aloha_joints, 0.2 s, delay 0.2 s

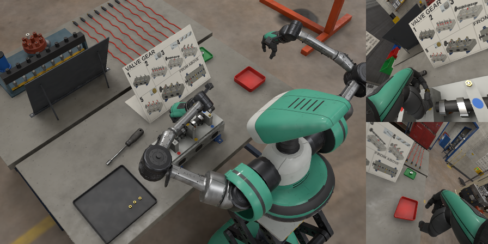R joints 123 87 -89 114 -102 86 -140, 472 -400 252, -1 0 -100, 97 -26 -1, 22, tips 15 21 124, 16 72 125, 6 44 74, -10 40 66, -21 39 60. L joints 121 39 -103 117 70 -89 101, 494 97 156, 0 -1 -100, -92 -39 0, 0, tips 17 -35 106, 18 -56 108, 6 -45 62, -10 -43 56, -22 -42 50. Torso joints 226. Base. Camera -256 697 1404, 47 -38 -80, -65 -76 -2
[2.113, 0.673, -1.802, 2.041, 1.220, -1.556, 1.760, 0.00, 0.017, -0.035, 0.106, 0.018, -0.056, 0.108, 0.006, -0.045, 0.062, -0.010, -0.043, 0.056, -0.022, -0.042, 0.050, 2.147, 1.512, -1.546, 1.986, -1.788, 1.495, -2.439, 0.23, 0.015, 0.021, 0.124, 0.016, 0.072, 0.125, 0.006, 0.044, 0.074, -0.010, 0.040, 0.066, -0.021, 0.039, 0.060, 0.226, 0.000, 0.000, 0.000]

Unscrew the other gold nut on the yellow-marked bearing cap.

[2.218, 0.313, -1.975, 1.669, 1.657, -1.846, 2.506, 0.00, 0.018, -0.042, 0.103, 0.020, -0.048, 0.104, 0.006, -0.045, 0.062, -0.010, -0.044, 0.055, -0.022, -0.042, 0.050, 2.146, 1.514, -1.546, 1.986, -1.788, 1.493, -2.440, 0.23, 0.015, 0.021, 0.124, 0.016, 0.073, 0.125, 0.006, 0.044, 0.074, -0.010, 0.040, 0.066, -0.021, 0.039, 0.060, 0.226, 0.000, 0.000, 0.000]
